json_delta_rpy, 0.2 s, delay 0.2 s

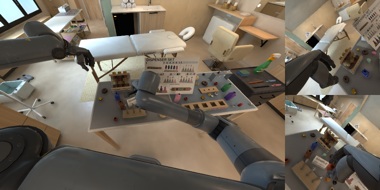R 451 98 1082, 0 0 -100, 88 48 0, 21, tips 16 27 123, 25 65 125, 6 65 125, -14 59 121. L 525 394 1189, 0 0 -100, -100 7 0, 26, tips 16 -25 124, 25 -68 125, 6 -68 125, -15 -69 121. Base. Camera 124 13 1522, 60 10 -79, 17 -99 0

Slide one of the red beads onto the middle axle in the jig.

{"right": {"position": {"x": -1.8, "y": 2.3, "z": -5.2}, "rotation": {"roll": 0.0, "pitch": 0.0, "yaw": -0.3}, "grip": 0.07}}
